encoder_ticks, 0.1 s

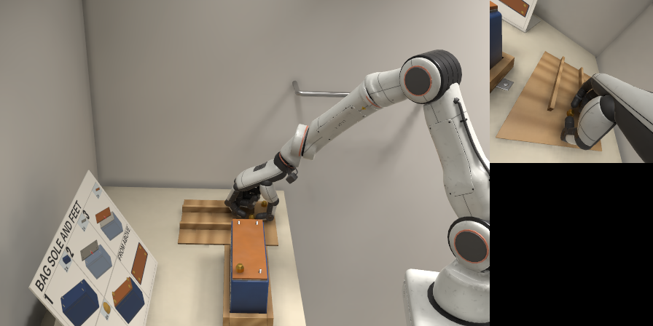R joints 38 26 109 53 26 -91, 595 -307 -3, 1 0 -100, 100 -9 1, 13, tips 25 42 154, 25 90 155, 9 62 105, -14 57 94, -30 56 84. Torso joints 435. Base. Camera 431 1059 862, 12 -89 -45, -99 -16 4
2483,2344,3291,2648,2345,1008,13,25,42,154,25,90,155,9,62,105,-14,57,94,-30,56,84,435,0,0,2048

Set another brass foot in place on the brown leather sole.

2484,2346,3293,2654,2343,1001,13,25,43,155,24,92,157,9,62,105,-14,57,94,-30,56,84,435,0,0,2048
